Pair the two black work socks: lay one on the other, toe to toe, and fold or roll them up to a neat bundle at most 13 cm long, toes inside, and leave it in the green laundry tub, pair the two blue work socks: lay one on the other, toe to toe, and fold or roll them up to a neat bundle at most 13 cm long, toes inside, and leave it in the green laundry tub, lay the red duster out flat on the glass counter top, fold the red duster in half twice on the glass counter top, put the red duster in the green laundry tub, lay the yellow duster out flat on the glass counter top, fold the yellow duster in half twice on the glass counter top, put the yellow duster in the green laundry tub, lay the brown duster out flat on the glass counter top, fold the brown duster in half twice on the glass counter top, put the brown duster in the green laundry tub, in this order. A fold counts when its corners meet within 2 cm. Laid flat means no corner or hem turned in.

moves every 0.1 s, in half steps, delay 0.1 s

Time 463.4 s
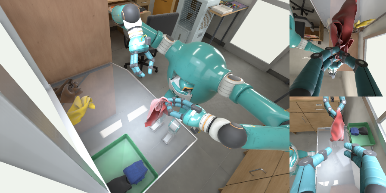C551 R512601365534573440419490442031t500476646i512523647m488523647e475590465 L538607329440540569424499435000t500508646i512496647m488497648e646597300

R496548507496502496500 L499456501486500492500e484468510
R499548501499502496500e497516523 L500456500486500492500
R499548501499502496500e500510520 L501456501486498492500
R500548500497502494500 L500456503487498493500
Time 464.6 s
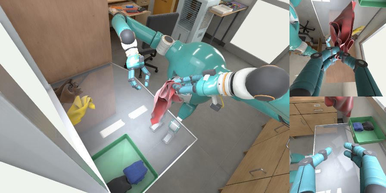C551 R511623367537567435416493445031t500476646i512523647m488523647e473599476 L538582330448567553425494434000t500507646i512496647m488497648e634580306

L500500500
hold
hold
hold
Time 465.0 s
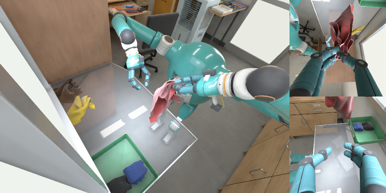C551 R511623367537567435416493445031t500476646i512523647m488523647e473599476 L538582330448567553425494434000t500507646i512496647m488497648e634580306

hold
hold
hold
hold
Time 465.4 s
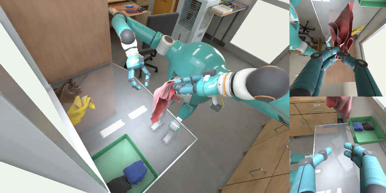C551 R511623367537567435416493445031t500476646i512523647m488523647e473599476 L538582330448567553425494434000t500507646i512496647m488497648e634580306

hold
hold
hold
hold
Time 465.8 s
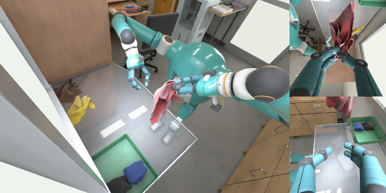C551 R511623367537567435416493445031t500476646i512523647m488523647e473599476 L538582330448567553425494434000t500507646i512496647m488497648e634580306

hold
hold
hold
hold
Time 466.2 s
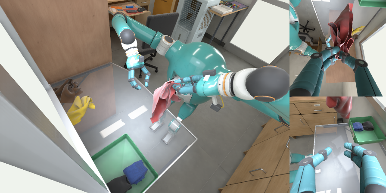C551 R511623367537567435416493445031t500476646i512523647m488523647e473599476 L538582330448567553425494434000t500507646i512496647m488497648e634580306

hold
hold
L500500500496504501500
L500502500493510504500
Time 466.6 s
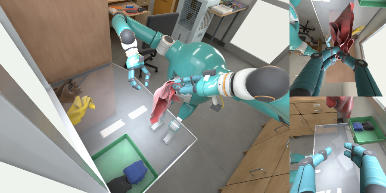C551 R511623367537567435416493445031t500476646i512523647m488523647e473599476 L539582330448567553425493434000t500507646i512496647m488497648e634580306

L500504500492514506500
L500506500489516506500
L500506500487516507500
L500506500487518507500
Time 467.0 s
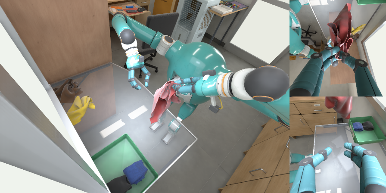C551 R511623367537567435416493445031t500476646i512523647m488523647e473599476 L539583330450568553420487442000t500507646i512496647m488497648e632580305

L500506500486522509500
L500508500484524510500
L500508500482524510500
L500508500482524510500
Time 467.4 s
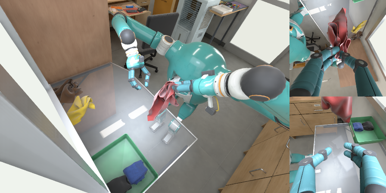C551 R511623367537567435416493445031t500476646i512523647m488523647e473599476 L539584330454571553413476457000t500507646i512497647m488497648e630581305

L500508500482526510500
L501508499482526510500
L503510500480528511500e493496501
L501510501480528511500
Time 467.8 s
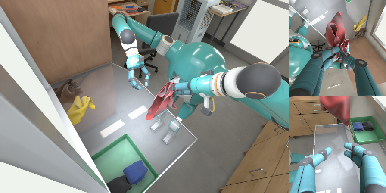C551 R511623367537567435416493445031t500476646i512523647m488523647e473599476 L539586330458575551409465478000t500507646i512497647m488497648e627581305

L501508501480528511500
L500510500480528511500
L500510500480528511500
L501510501480530511500
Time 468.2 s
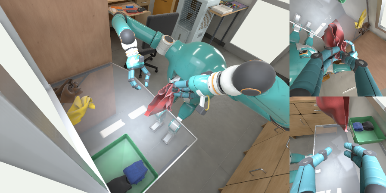C551 R511623367537567435416493445031t500476646i512523647m488523647e473598476 L539588330462579548410456503000t500507646i512497647m488497648e625581305

L501508501480528511500
L500508500480528511500
L500508500482526510500
L500510500483526511500
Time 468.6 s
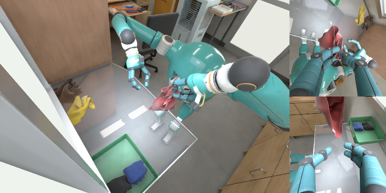C551 R511623367537567435416493445031t500476646i512523647m488523647e473598476 L540590330465583544418451529000t500507646i512497647m488497648e624581305

L501508501483524511500
L503506500484522510500
L503506500484522507500
L500508500484520507500e500496503
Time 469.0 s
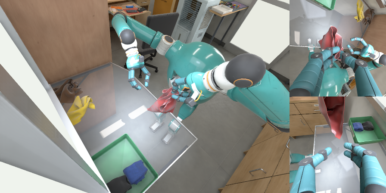C551 R511623367537567435416493445031t500476646i512523647m488523647e473598476 L540592330466586539429450549000t500507646i512497647m488497648e623582305

L500506500487518507500e503496503
L501504501490516507500
L501504501490514507500
L500504500492512506500
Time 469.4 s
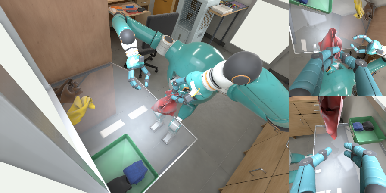C551 R511623367537567435416493445031t500476646i512523647m488523647e473599476 L540594330467588535440452564000t500507646i512497647m488497648e623582305

L500502500
hold
hold
hold
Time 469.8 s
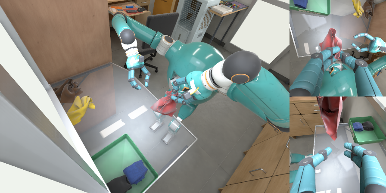C551 R511623367537567435416493445031t500476646i512523647m488523647e473599476 L540594330467588533444453568000t500507646i512497647m488497648e623582305

hold
hold
hold
hold
hold
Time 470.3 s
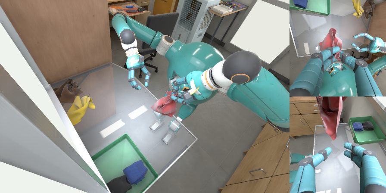C551 R511623367537567435416493445031t500476646i512523647m488523647e473599476 L540594330467588534444453568000t500507646i512497647m488497648e623582305

hold
hold
hold
hold
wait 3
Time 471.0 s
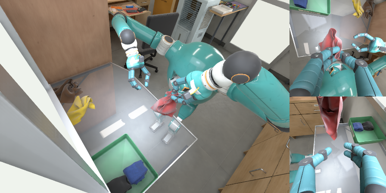C551 R511623367537567435416493445031t500476646i512523647m488523647e473599476 L540594330467588534444453568000t500507646i512497647m488497648e623582305

hold
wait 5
R501504496507508490500t500501500i500499500m500499500
R504510493511516480500t500505499i500496499m500496499
R506512494513520476500t500503500i500497500m500497500
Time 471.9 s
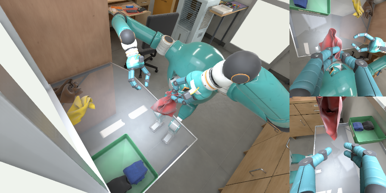C551 R511624367537567436415497447030t500476646i512523647m488523647e473599475 L540594330467588534444453568000t500507646i512497647m488497648e623582305

R507512496514520474500t500505499i500496499m500496499
R507512496514520474500t500499500i500501500m500500501
R506512494513520476500t500499500i500500501m500500501
R506512494513520476500m500501500
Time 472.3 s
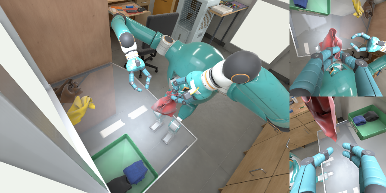C551 R513627365541566437409520463024t500480645i512520646m488520647e473599474 L540594330467588534444453568000t500507646i512497647m488497648e623582305

R506512494511520475500i500499500
R506510494511518475500
R507512496513518476500
R507512496514520474500
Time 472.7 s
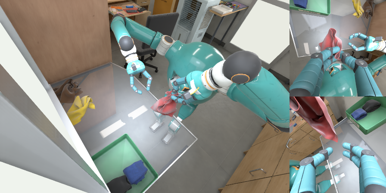C551 R514629364543564437410538477024t500479645i512520647m488520646e472600473 L540594330467588534444453568000t500507646i512497647m488497648e623582305

R506512494514520474500e500496500
R506512494513520476500
R506510494513520476500
R506512494513520476500
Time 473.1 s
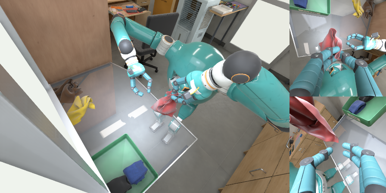C551 R515632363546562436418557497024t500479645i512520647m488520646e472600472 L540594330467588534444453568000t500507646i512497647m488497648e623582305

R506512494513518476500
R507512496513518476500
R506510494513520476500
R506512494513520476500
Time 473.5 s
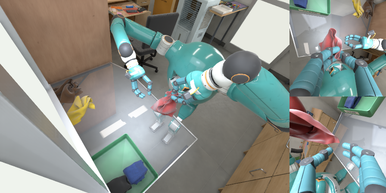C551 R517634362548560436429569511024t500479645i512520647m488520646e472601472 L540594330467588534444453568000t500507646i512497647m488497648e623582305

R507512496514520474500
R507512496514520474500
R507512496513520476500
R507512493513518476500
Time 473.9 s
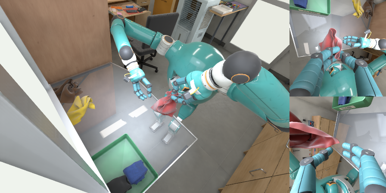C551 R518636361549557434446579529024t500479645i512520647m488520646e472601471 L540594330467588534444453568000t500507646i512497647m488497648e623582305

R508510491511518477500
R510508487508512486500
R513508484503504494500
R514508480e499494476
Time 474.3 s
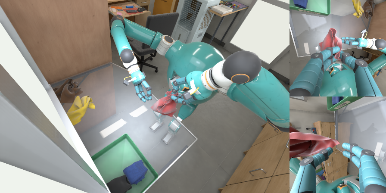C551 R520638358550555433463584541024t500479645i512520647m488520646e471601468 L540594330467588534444453568000t500507646i512497647m488497648e623582305

R514508477e500490472
R514506477
R515506479
R514506480
